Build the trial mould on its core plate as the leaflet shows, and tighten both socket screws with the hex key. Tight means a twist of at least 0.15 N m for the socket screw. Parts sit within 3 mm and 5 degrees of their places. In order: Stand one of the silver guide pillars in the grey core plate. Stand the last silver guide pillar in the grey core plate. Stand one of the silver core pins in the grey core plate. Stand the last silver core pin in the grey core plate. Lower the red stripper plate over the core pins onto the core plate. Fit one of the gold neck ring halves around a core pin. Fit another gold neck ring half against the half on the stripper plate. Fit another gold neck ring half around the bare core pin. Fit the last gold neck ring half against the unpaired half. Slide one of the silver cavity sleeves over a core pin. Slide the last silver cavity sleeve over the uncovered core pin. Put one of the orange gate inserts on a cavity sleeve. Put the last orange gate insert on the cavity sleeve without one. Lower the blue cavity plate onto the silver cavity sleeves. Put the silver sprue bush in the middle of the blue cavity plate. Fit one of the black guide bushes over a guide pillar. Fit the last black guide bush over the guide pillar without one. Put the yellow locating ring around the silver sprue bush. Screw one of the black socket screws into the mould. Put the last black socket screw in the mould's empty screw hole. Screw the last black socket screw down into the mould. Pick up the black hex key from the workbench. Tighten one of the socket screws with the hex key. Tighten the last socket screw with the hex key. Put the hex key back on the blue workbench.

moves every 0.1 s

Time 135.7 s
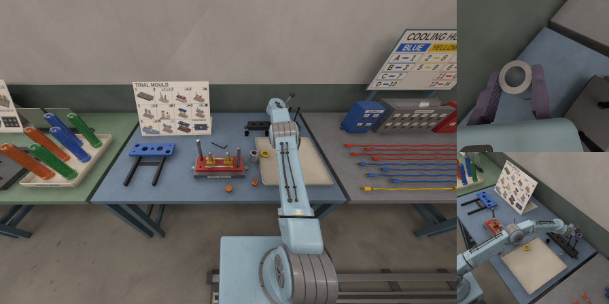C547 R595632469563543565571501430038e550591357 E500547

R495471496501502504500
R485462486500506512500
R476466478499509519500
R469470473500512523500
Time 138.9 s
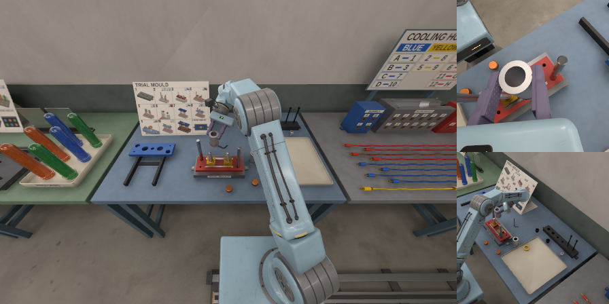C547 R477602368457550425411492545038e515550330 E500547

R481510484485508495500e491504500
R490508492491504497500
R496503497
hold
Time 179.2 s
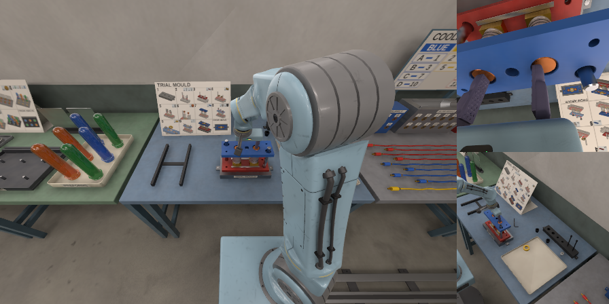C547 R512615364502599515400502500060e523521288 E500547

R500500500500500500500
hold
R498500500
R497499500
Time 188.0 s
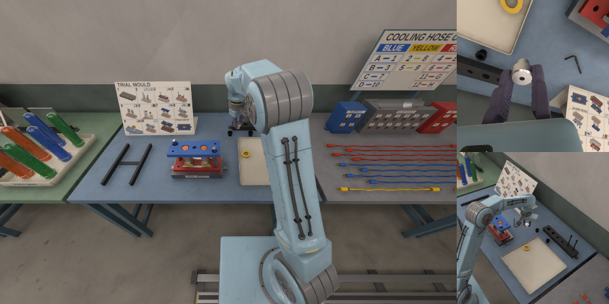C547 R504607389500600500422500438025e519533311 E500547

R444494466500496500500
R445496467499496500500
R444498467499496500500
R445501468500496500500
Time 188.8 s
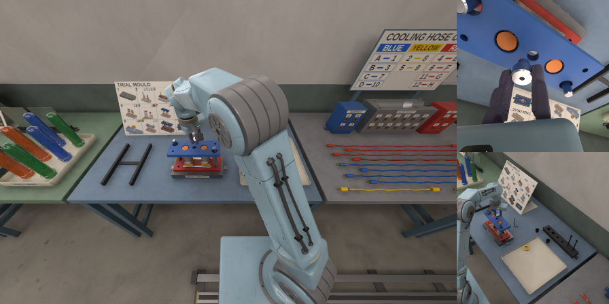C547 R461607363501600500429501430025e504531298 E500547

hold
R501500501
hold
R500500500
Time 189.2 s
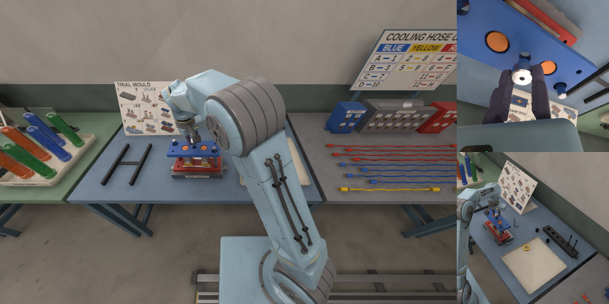C547 R460608363501600500429501429025e503532298 E500547

R500502500
R500504499
R500506499
R500505499
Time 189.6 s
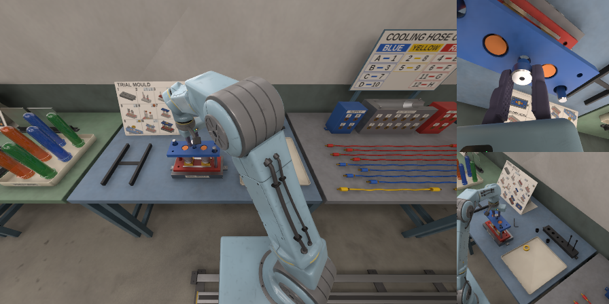C547 R460610363501600500429501429025e503532298 E500547

R500505500
R500505500
R500506500
R500506500
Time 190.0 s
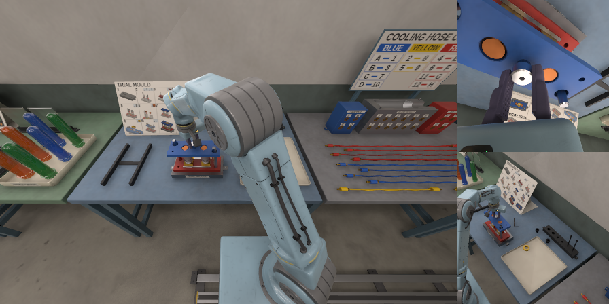C547 R460612363501600500429501429025e503532299 E500547

R500506499
R500505499
R500505499499501500500
R500504500
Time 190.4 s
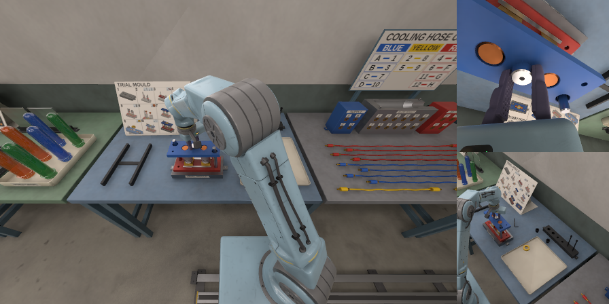C547 R460615362501600500429500430025e502533299 E500547

R500502500500500500500
hold
hold
R500500500
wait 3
R500500500500500500515
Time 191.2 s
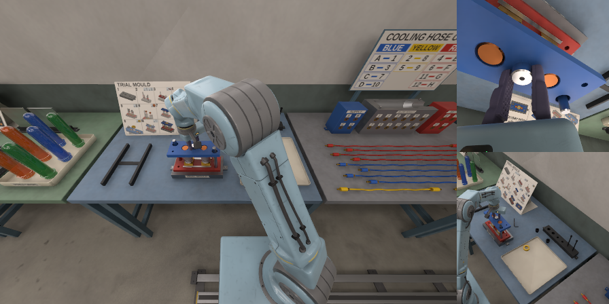C547 R460615362501600500429500430025e502533300 E500547

R500500500500500500509
hold
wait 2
R499500499
R498500498
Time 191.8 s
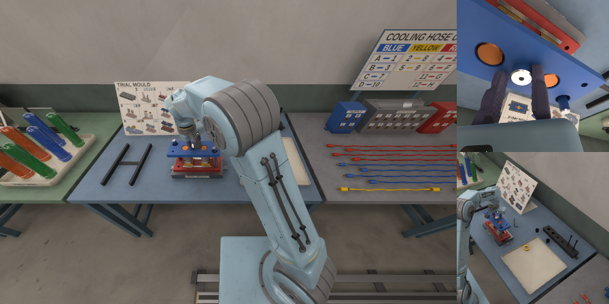C547 R460615362501600500429500430034e502533299 E500547

R498490498
R501478502
R510478516
R519486532500500500510
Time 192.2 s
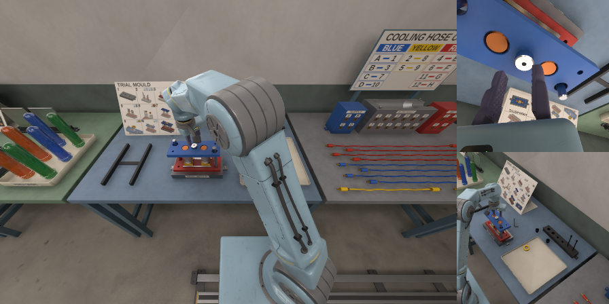C547 R461608365501600500429500430034e504532300 E500547

R527495545
R531500551
R534505556500499500500
R533510555
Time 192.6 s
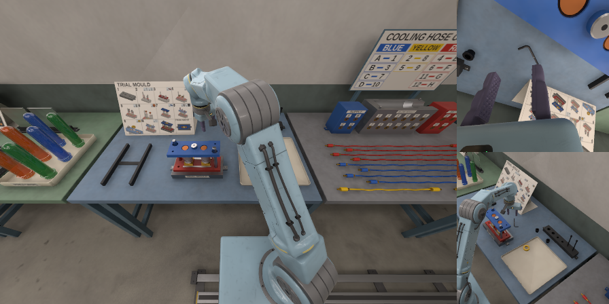C547 R474607386501600500429500429044e507539313 E500547

R532515553
R532520553500500501500
R530527551
R527533546
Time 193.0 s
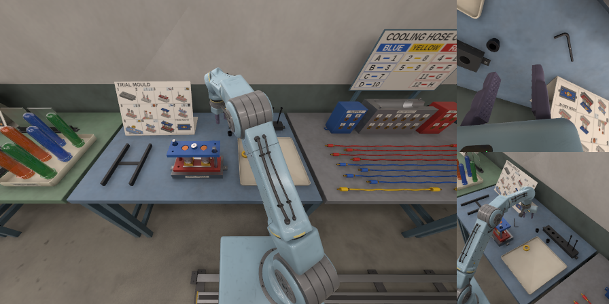C547 R488616409500600499430499429044e511553332 E500547

R524543540
R520549532
R512548521
R505541511
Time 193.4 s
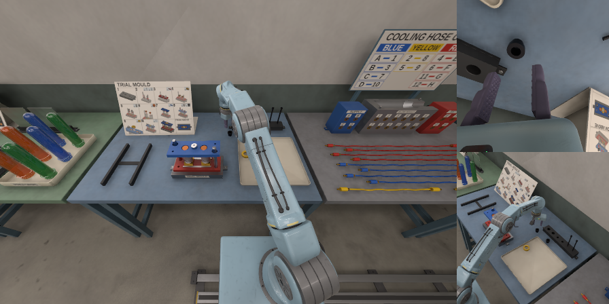C547 R497635423500600499430499429044e515570345 E500547

R501524503
hold
hold
hold
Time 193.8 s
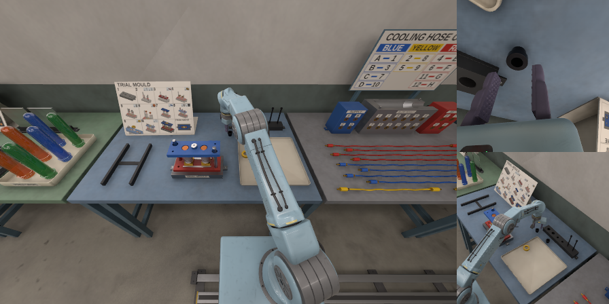C547 R497642424500600499430499429044e515573346 E500547

R500508501501499500500
R501515501
R501518501
R501515500500500500488
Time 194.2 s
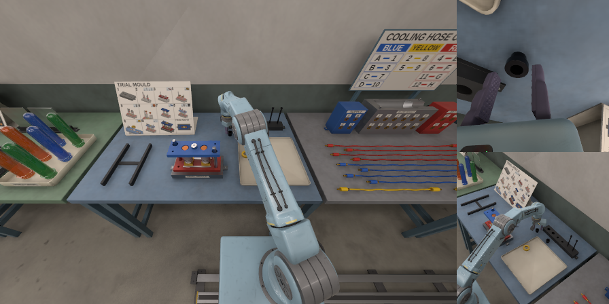C547 R498647424500600500430500428044e515574347 E500547

R502509502
R503502504
hold
hold
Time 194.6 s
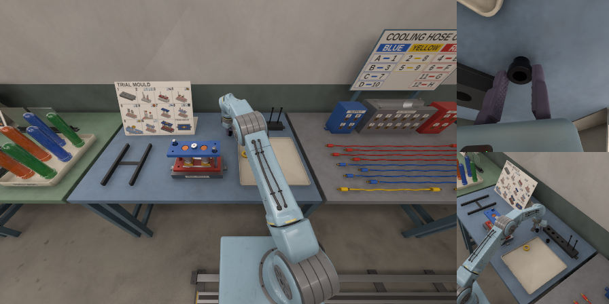C547 R499649425500600500430500428032e515576348 E500547

hold
R500500500500500500468
hold
hold
hold
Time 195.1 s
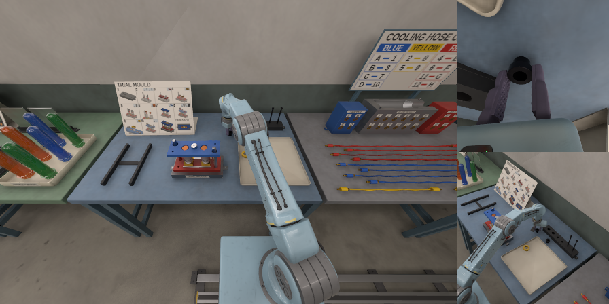C547 R499649425500600500430500428029e515576348 E500547

hold
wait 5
R501500500
hold
hold
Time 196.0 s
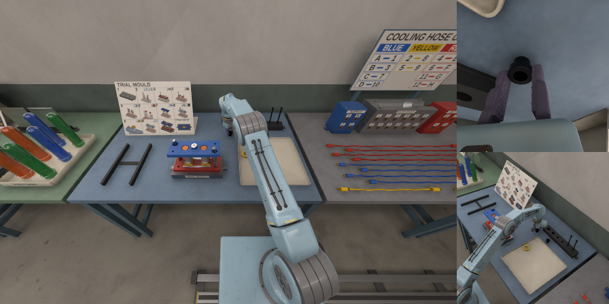C547 R499649425500600500430500428029e515576348 E500547

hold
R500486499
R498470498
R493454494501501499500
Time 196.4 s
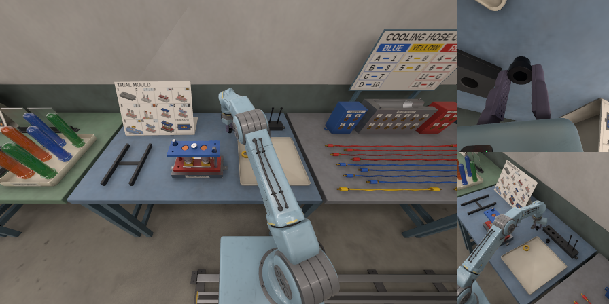C547 R498640425500600500430500429029e516573347 E500547

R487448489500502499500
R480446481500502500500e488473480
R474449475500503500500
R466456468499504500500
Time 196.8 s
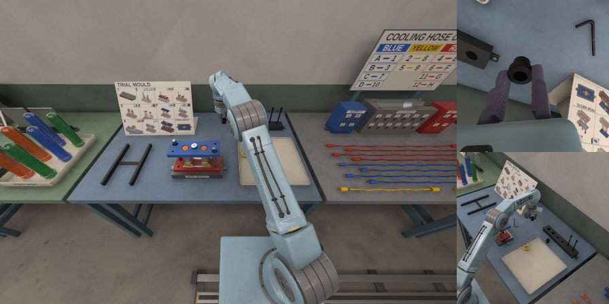C547 R488617416500600501427501432029e511561338 E500547

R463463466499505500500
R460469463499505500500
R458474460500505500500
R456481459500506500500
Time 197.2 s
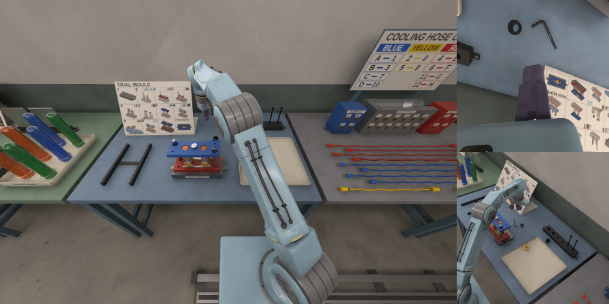C547 R470604399500600501422501438000e503550325 E500547

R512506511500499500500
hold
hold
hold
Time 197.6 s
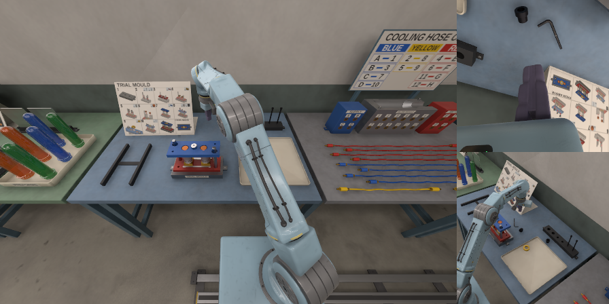C547 R475606404500600501423501436000e505552328 E500547

hold
R510505497499495500540
R514508487499489500540
R518527485500488500540
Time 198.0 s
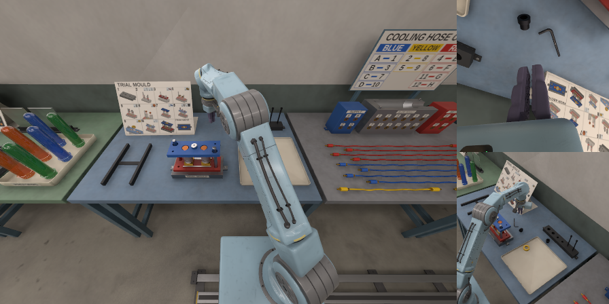C547 R480610401500600500430500429010e507549325 E500547

R517546486500489500540
R510548490499492500500
R505538496
R501522499
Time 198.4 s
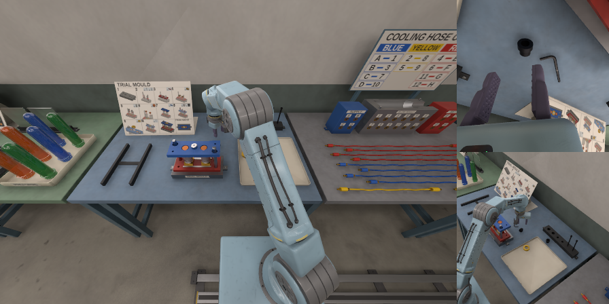C547 R483629397500600499437499423045e509547325 E500547

hold
hold
hold
R502493502501496500500
R504486504503490501500
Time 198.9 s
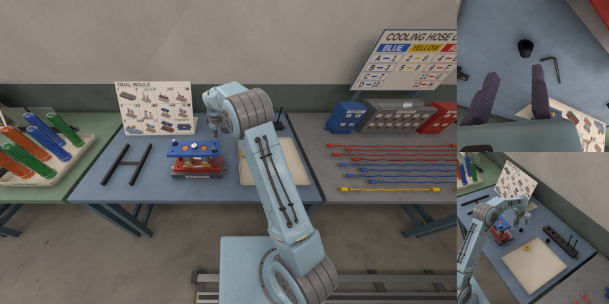C547 R484628397500600500438500421045e509547325 E500547

R508485507505482503500
R511489509507474503500
R514493511509470503500
R513494511510469502500
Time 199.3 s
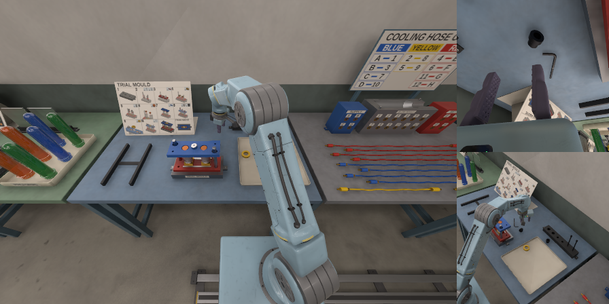C547 R488623401494599509470507405045e517543324 E500547

R513496510510470501500
R512497510511470500500
R512498509511470500500
R511500508511470499500e518495499
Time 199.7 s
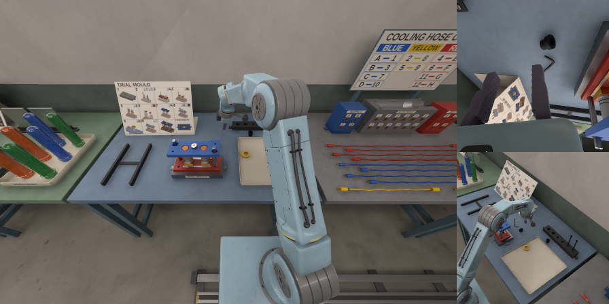C547 R494621405487597520516522404045e526540324 E500547

R511500509513471498500
R510500509514471497500
R511501507513472496500
R510503507514471495500
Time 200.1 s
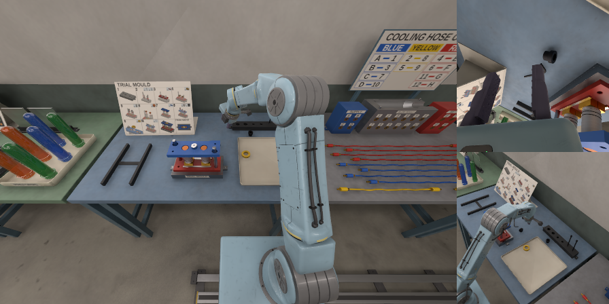C547 R498622409480593531556537426045e535539324 E500547

R509503506515472494500
R508504505515473493500
R507505504515473493500
R507506504515473492500
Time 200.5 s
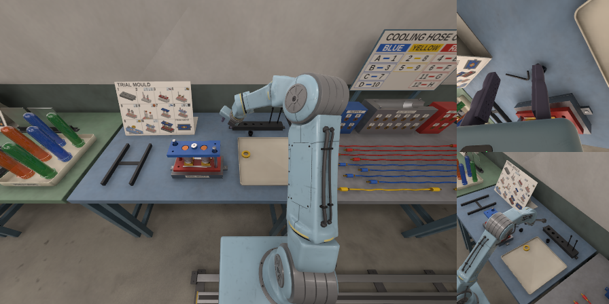C547 R502623411473587542584542466045e544539324 E500547

R506507503516474491500
R504508501517474491500
R502509499518475490500e519505503
R500511497518477489500e514504503
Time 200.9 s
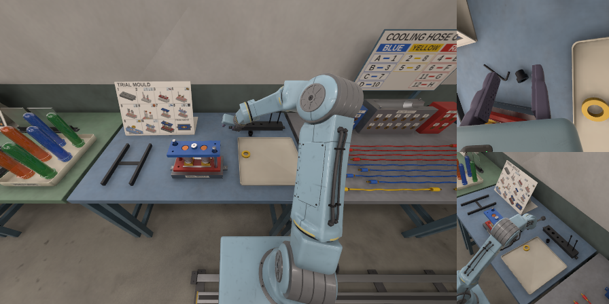C547 R504627412467579551594532512045e553540326 E500547

R496515493518477489500
R492518489517478489500
R487520485514483491500
R484520482510489493500
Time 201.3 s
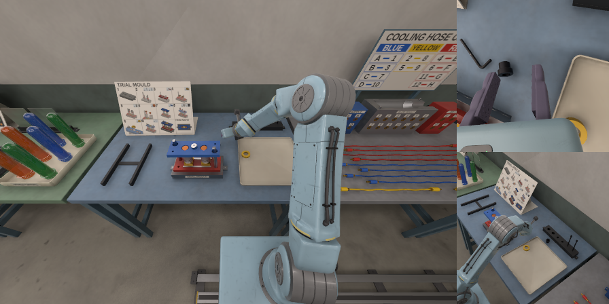C547 R500634407461571559588510546045e545539325 E500547

R484519482508492495500
R485518484506494496500
R487519486503497498500e464505499
R491513491e475504499
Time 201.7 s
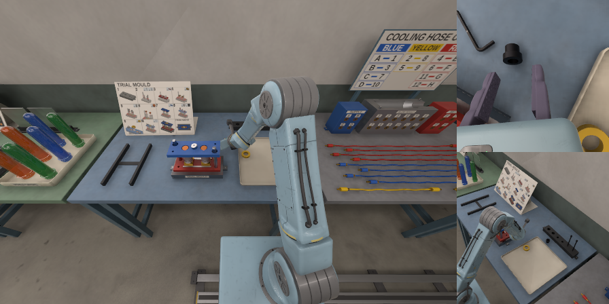C547 R494643400460568561584500555045e527540324 E500547

R496505496
hold
R500500500
hold
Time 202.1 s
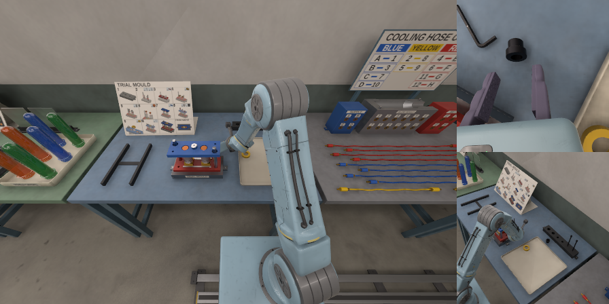C547 R493644399460568561584500555045e525541324 E500547

R496506504
R491513508500501500500
R489516511e480515509
R491513511500500500487
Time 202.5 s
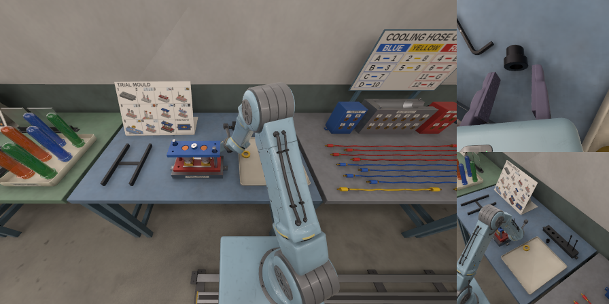C547 R489649402460568561584500554045e520545327 E500547

R492509507
R495504501
R496499497
hold
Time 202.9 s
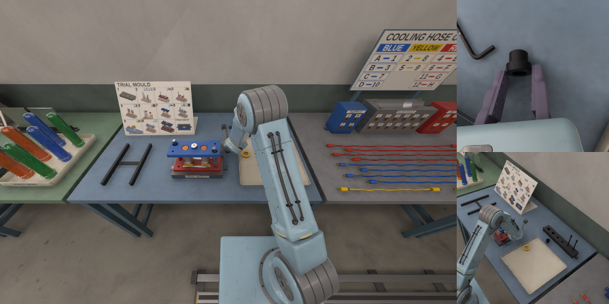C547 R487651403460568561584500554032e517547328 E500547

hold
R500500500500500500469
hold
hold
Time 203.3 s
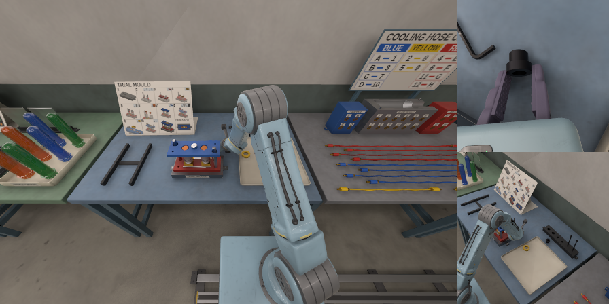C547 R487651403460568561584500554029e517547328 E500547

hold
hold
hold
R498487502
